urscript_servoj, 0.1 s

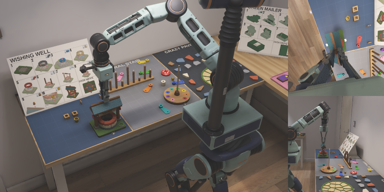R joints -14 51 67 90 -48 72 -2, 330 438 983, 0 0 -100, 100 2 0, 14. Torso joints 356. Base. Camera -831 871 1957, 69 -38 -62, -48 -88 0
servoj([-0.2454, 0.8827, 1.1668, 1.5787, -0.8422, 1.2621, -0.0303])
rq_move(229)
set_torso([0.356])
set_base([0.000, 0.000, 0.0000])

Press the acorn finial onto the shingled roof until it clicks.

servoj([-0.2444, 0.8793, 1.1687, 1.5773, -0.8387, 1.2655, -0.0324])
rq_move(255)
